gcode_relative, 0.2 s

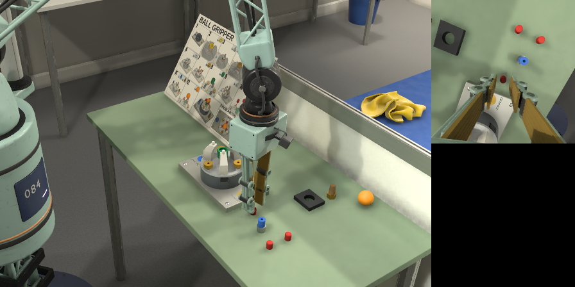R 657 158 807, 0 0 -100, -42 -91 0, 31. Base. Camera 865 -923 1693, -23 80 -55, 96 28 1

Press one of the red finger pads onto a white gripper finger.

G91 G1 X0.0 Y0.0 Z-11.8
